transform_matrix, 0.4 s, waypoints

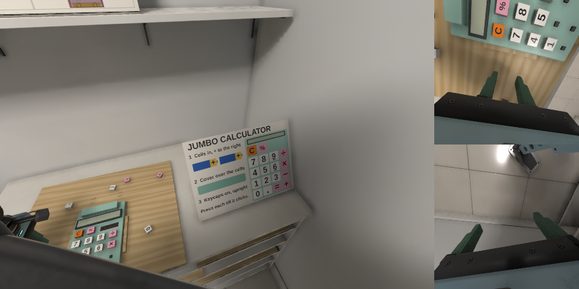R 40 -337 445, 0 0 -100, 62 79 0, 110. L 184 573 861, 2 -3 -100, -87 -49 -1, 38. Base. Head 12 41. Camera 114 18 1438, 74 16 -66, 21 -98 0
right matrix: -0.786 0.619 0.005 0.040 0.619 0.786 0.001 -0.337 -0.003 0.004 -1.000 0.445; gripper: 0.110
left matrix: 0.491 -0.871 0.023 0.184 -0.870 -0.492 -0.026 0.573 0.034 -0.007 -0.999 0.861; gripper: 0.038
base: 0.000 0.000 0.000
head: 0.210 0.715

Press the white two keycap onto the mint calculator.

right matrix: -0.785 0.619 0.006 0.040 0.619 0.785 0.001 -0.338 -0.004 0.005 -1.000 0.445
left matrix: -0.164 -0.986 0.011 0.188 -0.986 0.164 -0.005 0.595 0.003 -0.012 -1.000 0.861
